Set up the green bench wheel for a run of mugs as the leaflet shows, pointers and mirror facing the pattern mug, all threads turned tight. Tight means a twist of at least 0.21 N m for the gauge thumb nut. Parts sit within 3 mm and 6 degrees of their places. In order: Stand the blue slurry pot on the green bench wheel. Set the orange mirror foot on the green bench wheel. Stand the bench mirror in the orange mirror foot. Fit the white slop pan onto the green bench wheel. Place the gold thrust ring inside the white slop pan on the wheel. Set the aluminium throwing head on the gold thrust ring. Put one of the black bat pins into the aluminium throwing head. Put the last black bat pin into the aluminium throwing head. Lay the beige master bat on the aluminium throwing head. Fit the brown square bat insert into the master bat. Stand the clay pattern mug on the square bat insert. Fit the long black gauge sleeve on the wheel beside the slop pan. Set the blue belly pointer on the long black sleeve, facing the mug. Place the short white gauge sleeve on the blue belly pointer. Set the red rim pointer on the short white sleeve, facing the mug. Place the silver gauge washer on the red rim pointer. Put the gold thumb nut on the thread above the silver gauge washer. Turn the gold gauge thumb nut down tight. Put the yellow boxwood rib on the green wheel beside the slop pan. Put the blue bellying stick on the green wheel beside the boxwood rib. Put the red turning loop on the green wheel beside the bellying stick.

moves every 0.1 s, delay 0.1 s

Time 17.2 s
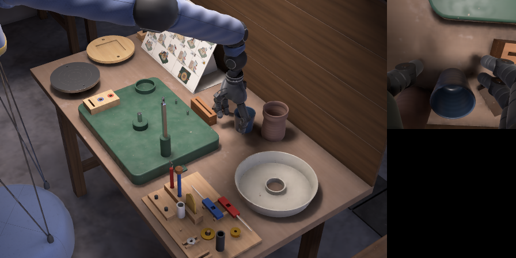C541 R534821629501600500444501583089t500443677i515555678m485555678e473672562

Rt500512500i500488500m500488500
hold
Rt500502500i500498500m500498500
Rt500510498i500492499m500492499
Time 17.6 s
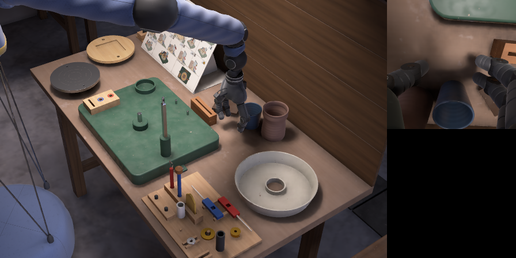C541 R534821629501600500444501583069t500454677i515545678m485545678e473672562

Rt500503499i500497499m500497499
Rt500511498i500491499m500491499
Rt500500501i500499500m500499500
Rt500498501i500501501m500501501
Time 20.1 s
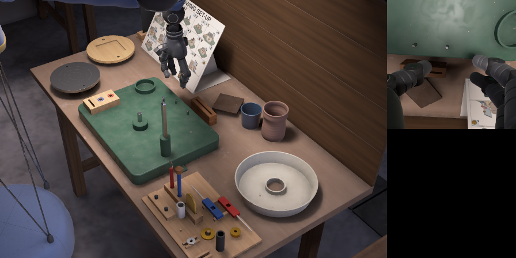C541 R476798668502600500444501583063t500457677i515542678m485542678e475662572

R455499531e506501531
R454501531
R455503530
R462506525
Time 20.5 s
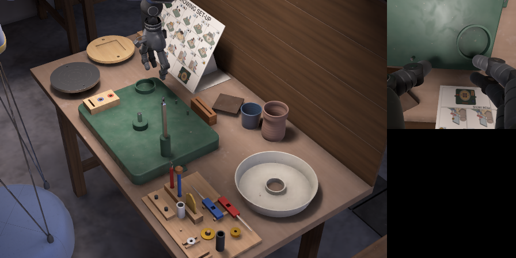C541 R460799680502600500444501583063t500457677i515542678m485542678e478664587

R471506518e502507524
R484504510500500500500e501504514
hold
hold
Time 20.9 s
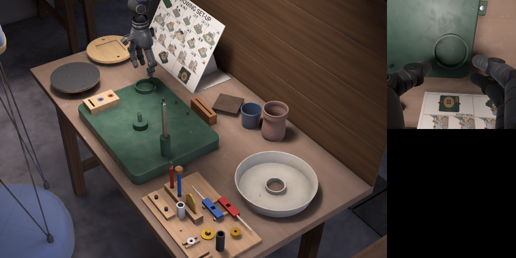C541 R452802685502600500445501583063t500457677i515542678m485542678e478666595

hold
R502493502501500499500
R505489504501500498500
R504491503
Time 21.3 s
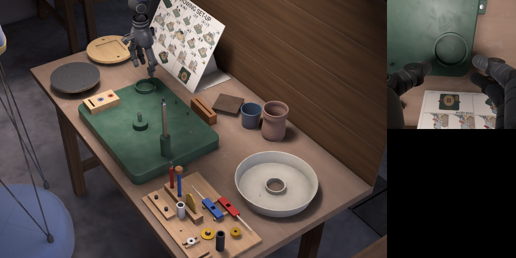C541 R454799686503600501444501583063t500457677i515542678m485542678e478664594

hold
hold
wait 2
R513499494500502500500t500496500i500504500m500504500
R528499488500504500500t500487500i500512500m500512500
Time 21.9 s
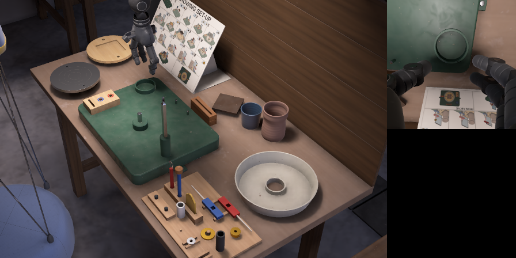C541 R456799685503600501445501584064t500456677i515543678m485543678e478664592

R539498482500506500500t500487500i500513500m500513500e498498473
R545498480500507500500t500490500e497497473
R548499479500508500500e496498474
R547500479500508500500e497502476
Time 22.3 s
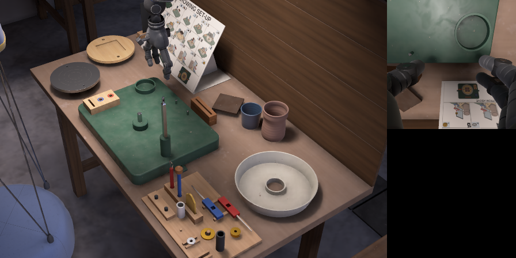C541 R475800676502600501454501589089t500444677i515555678m485555678e477663581

R548497480500507500500e497499478
R548500479500507500500e498500483
R547503478500507499500e497505487
R548501478500508499500e498502488
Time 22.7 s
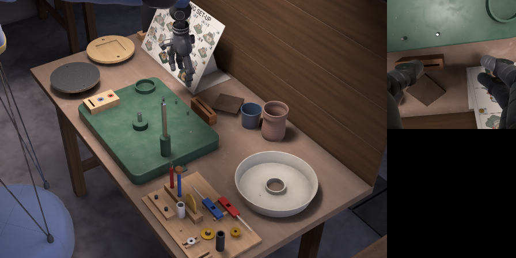C541 R497799667502600501464500593090t500443677i515555678m485555678e476663574

R547502477500508500500
R548499479500507499500
R546503478499507499500
R547503479499508499500e502506504
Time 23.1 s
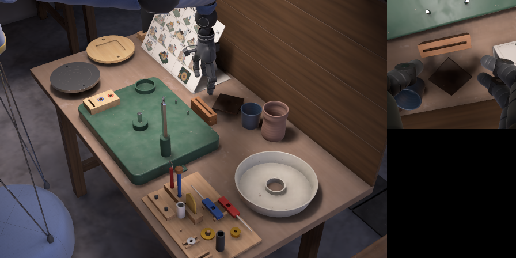C541 R515801659501600501473500596090t500443677i515555678m485555678e475665571

R547503479500508500500e503504507
R547503479500507500500
R547503479500507499500
R545505480500507499500
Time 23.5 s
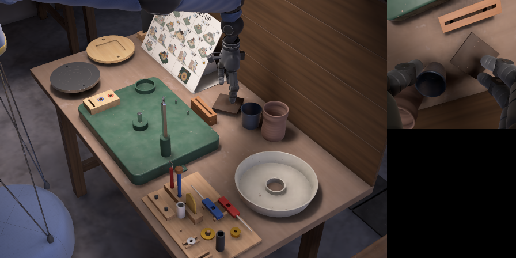C541 R537803649500600500484500599090t500443677i515555678m485555678e476667574

R539503483500506499500
R530502487500505499500
R516500493
hold
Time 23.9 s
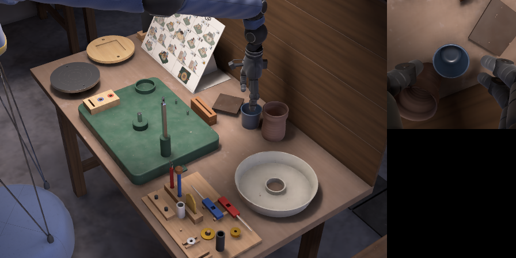C541 R553805642500600501493499600090t500443677i515555678m485555678e476670579

hold
hold
R498511502499501499500
R498523503e502515517
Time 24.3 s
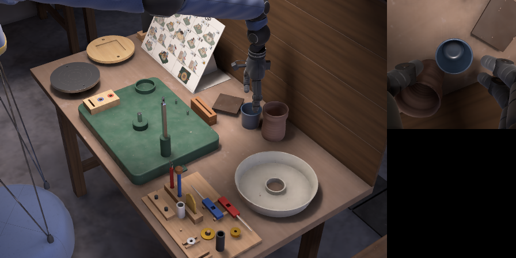C541 R553807642501600500493500600090t500443677i515555678m485555678e477671579

R497527503
R498522502
R497520500
R498517499
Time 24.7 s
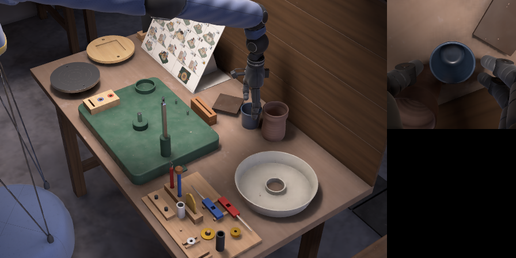C541 R553818643501600500494501600090t500443677i515555678m485555678e477677584

R499509500
hold
hold
R498498500t500504500i500496500m500496500
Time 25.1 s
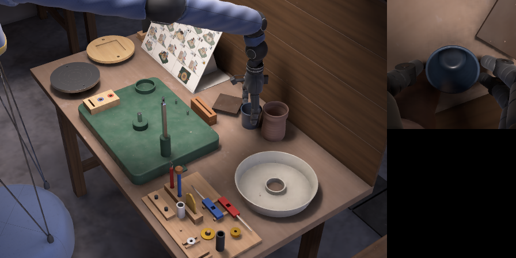C541 R553821643501600500494500600090t500443677i515555678m485555678e477679584

Rt500512500i500489500m500489500
Ri500489500m500489500
Rt500501500i500499500m500499500
Rt500506499i500495499m500495499
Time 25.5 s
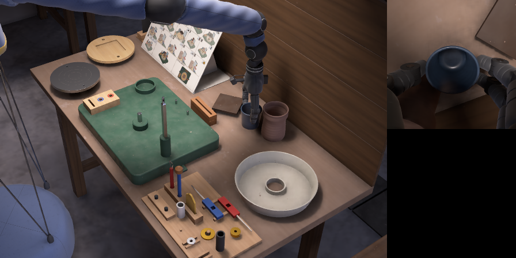C541 R553821643501600500494500600074t500452677i515548678m485548678e477679584

Rt500513497i500490498m500489498
Rt500523495i500482497m500482497
hold
Rt500519497i500484498m500483498
Rt500517497i500486498m500485498
Rt500515498i500487499m500487499
Rt500514498i500489499m500488499
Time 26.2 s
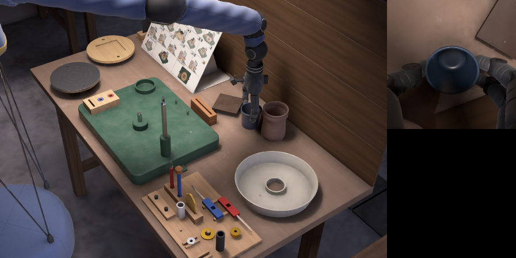C541 R553821643501600500494500600068t500454676i515545678m485545678e477679584

Rt500513498m500489499
Ri500490499m500490499
Rt500512499
R499497500i500491499
hold
R499497500
Rm500491499
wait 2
R498490500
R497481500
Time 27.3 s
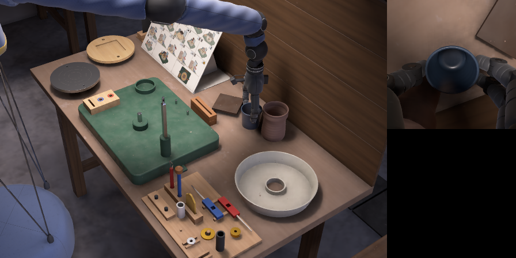C541 R553821643501600500494500600068t500454677i515545678m485545678e477678584

R492472503
R485467506
R476463510e500480490
R468463513499501501500
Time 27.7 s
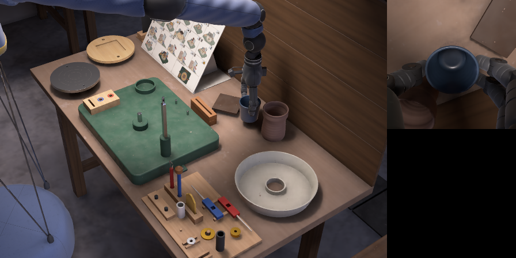C541 R549809645502600500494500600068t500455677i515545678m485545678e476670577

R460469517t500511498i500492499
R454480519
R452489520
R451495521499500502500e501497502
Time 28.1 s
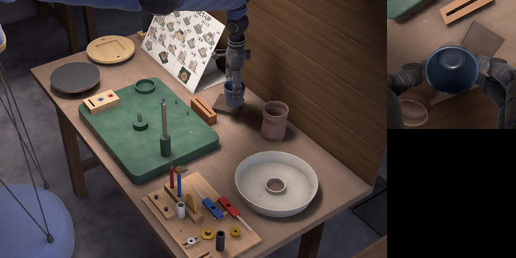C541 R529798653502600499494501600068t500454677i515545678m485545678e475665571

R450498521
R449498521
R449498520
R449499520
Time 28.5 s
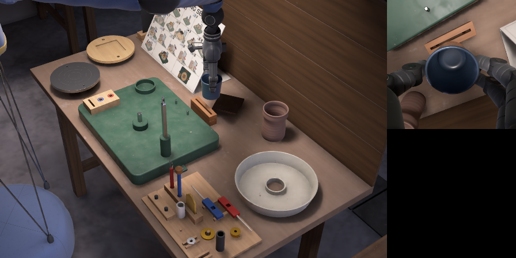C541 R508798662501600498495502600068t500454677i515545678m485545678e475665571

R450499521
R450499521499500502500e504500515
R450498521e504498518
R450498522e504502517
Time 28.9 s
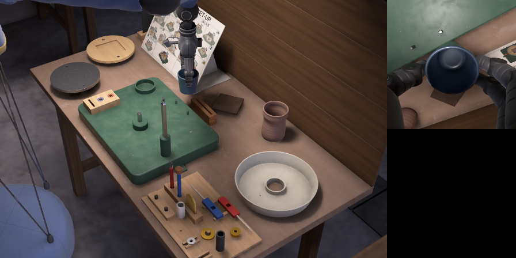C541 R489798669500600498495502600068t500454677i515545678m485545678e476665577

R450498520
R449499520
R450501520499499501500e504507526
R451504520e503508527
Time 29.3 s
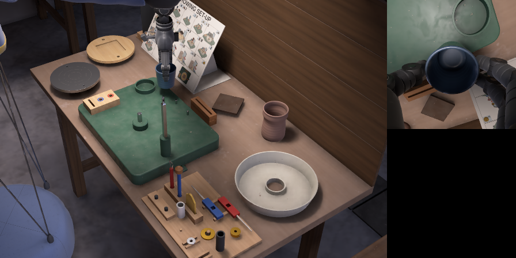C541 R465799679499600497494503600068t500454677i515545678m485545678e478667586

R459505517e502509524
R469506513e501509519
R483504507e500507510
R494500502e500503499
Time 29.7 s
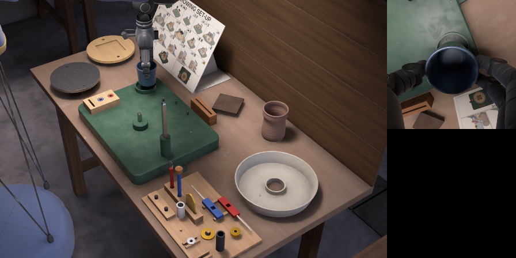C541 R452802685499600496494504600068t500454677i515545678m485545678e478670595

Re500500498
R498499499500500501500
R499496501
hold
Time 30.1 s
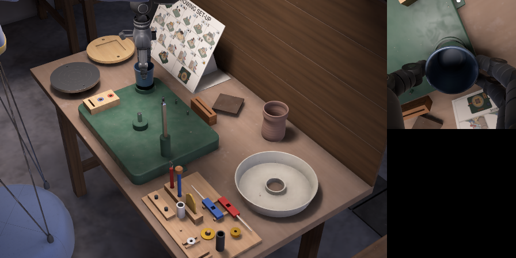C541 R452802685498600497494503600068t500454677i515545678m485545678e478670595

hold
hold
R499499500
hold
R498499500
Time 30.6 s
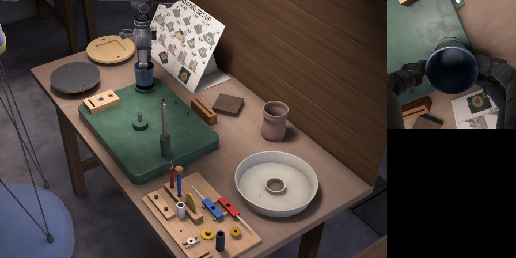C541 R452802685498600497494503600068t500454677i515545678m485545678e478670595

hold
hold
hold
R499500498501500498500
R499502496502500497500
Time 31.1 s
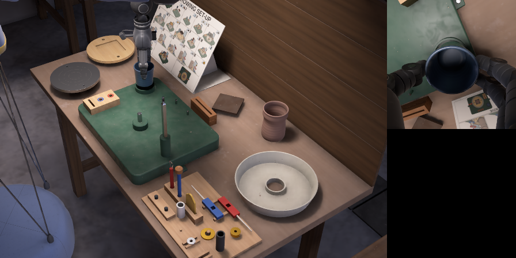C541 R452803684500600498494502600068t500454677i515545678m485545678e478670594

R499502496502501497500
R499501498
R499501499
R499501500
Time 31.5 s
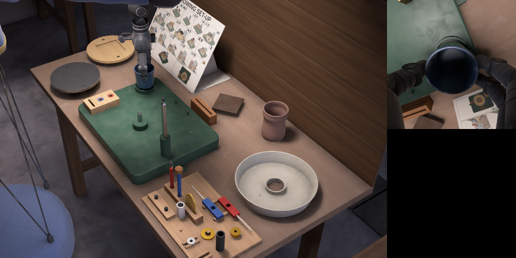C541 R452804683501600499495501600068t500454677i515545678m485545678e478671592

R499502500
R498504500
R498508500
R499511500
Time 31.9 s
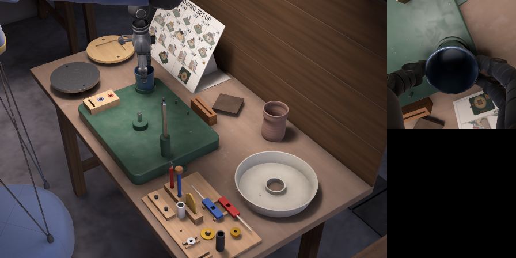C541 R452807683501600499495501600068t500454677i515545678m485545678e478673593

R499508500
hold
hold
R498500501t500509499i500494500m500493500
Rt500503500i500498500m500498500
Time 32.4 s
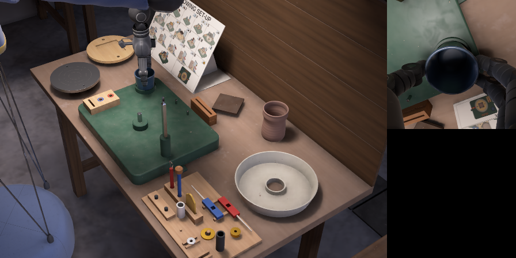C541 R452809683502600499495501600068t500454677i515545678m485545678e478675593

Rt500499500i500501500m500501500
Rt500498500i500502500m500502500
Rt500497500i500504500m500504500
Rt500496500i500505500m500505500
Rt500495500i500505500
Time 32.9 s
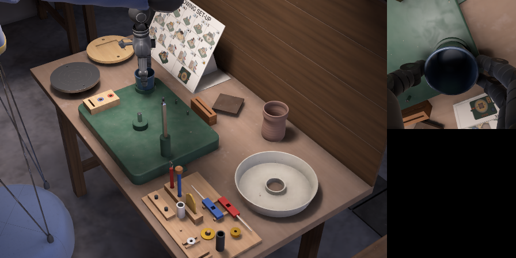C541 R452809683501600499495501600077t500450677i515549678m485549678e478675593

hold
Rt500498500
hold
R499496500t500504500i500496500m500496500
R500484500t500512500i500488500m500488500
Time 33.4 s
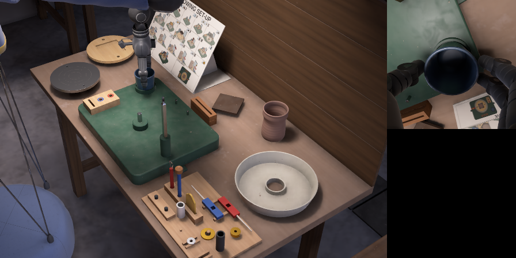C541 R452809683501600499495501600080t500448677i515551678m485550678e478675593

R503471498500501500500t500512500i500488500e500483491
R515470492499508500500t500512500i500488500m500488500e499481488
R528475487497515500500t500508499i500495499m500496499
R535481483496518500500t500516497i500489498m500489498
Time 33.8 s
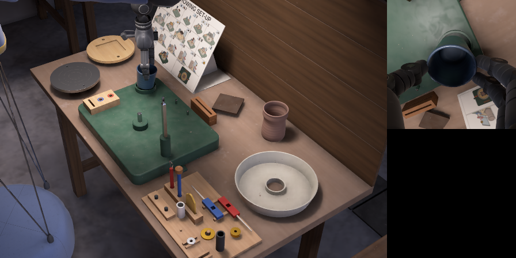C541 R459798680501600497506502600071t500452677i515545679m485545679e478667588

R536486483496518501500t500524495i500484497m500484497
R537490483496519501500t500523495i500483497m500483497
R537493482496519501500t500524495i500481497m500481497e499496488
R537495482497518501500t500523495
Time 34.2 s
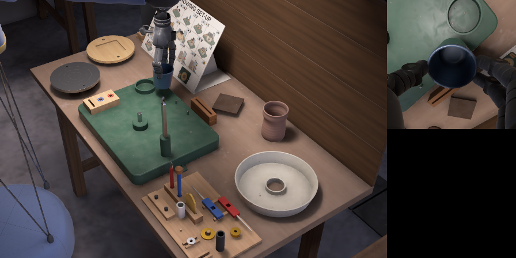C541 R477794671497600492537509593069t500454677i515546678m485545678e477665581

R538497482497518500500e499487496
R537501482497519501500e500487500
R536505483497519501500
R532515484497518502500
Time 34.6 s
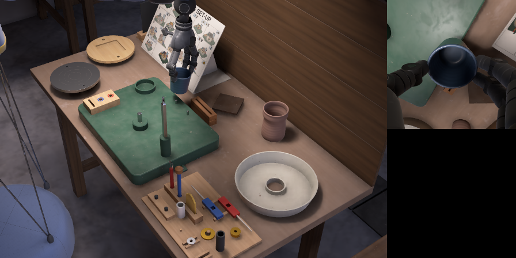C541 R492795664493599489558513580069t500454677i515546678m485545678e477662580

R529524485497518502500
R528527487498518502500
R526527488498518501500
R522523489498516501500e501518509
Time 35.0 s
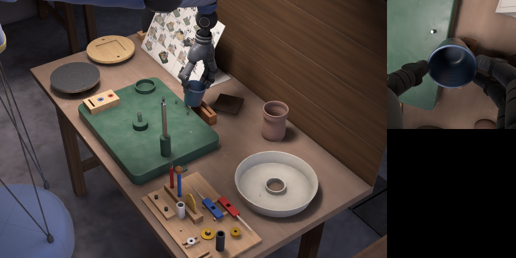C541 R505808658484598489579519558068t500453677i515544678m485542678e477671582

R517519491499512500500e502514509
R509515495499506500500m500487498
R503507498500502499500
R500504500t500523495m500492498
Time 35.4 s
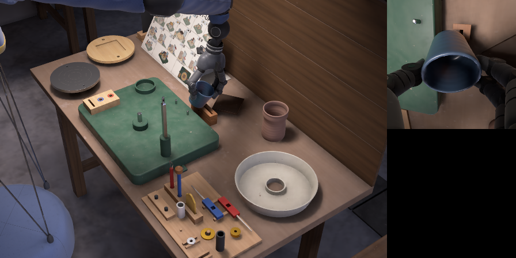C541 R509812656482598489584521551063t500455676i515542677m485537677e477673584

hold
hold
hold
R498495500
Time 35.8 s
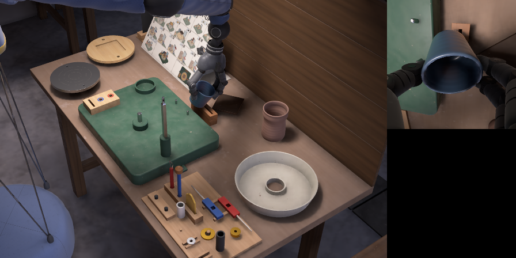C541 R509812656483598490584520551062t500455676i515542677m485537677e477673583

R498488500
R497483501
R497481501
R498487501
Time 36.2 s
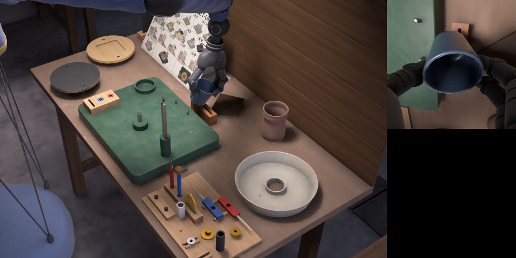C541 R509807656483598490584520551063t500456676i515544678m485539677e477671581

R498494501
hold
hold
R486495506500495497500
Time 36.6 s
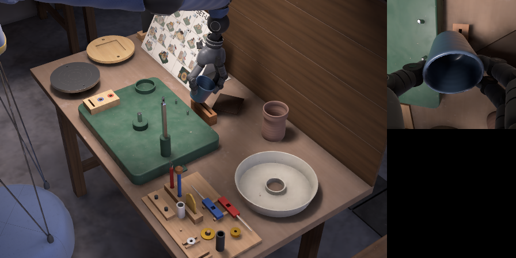C541 R509806656484598489583519552063t500456676i515544678m485539677e477670581

R473492512499490494500
R464490517499487492500i500482497m500490499
R459490519499485492500e502491508
R457492520499484491500e503491511
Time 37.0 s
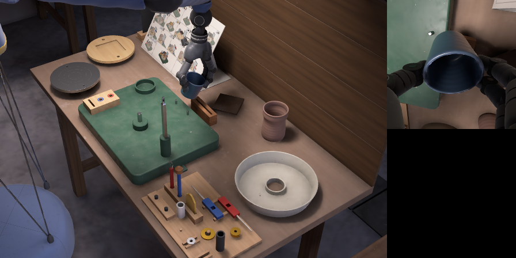C541 R494802663499599486573510568063t500456676i515544678m485539677e477667582

R456495520500484491500
R456497521500484491500
R456498520501484492500e502498519
R456499520501484492500
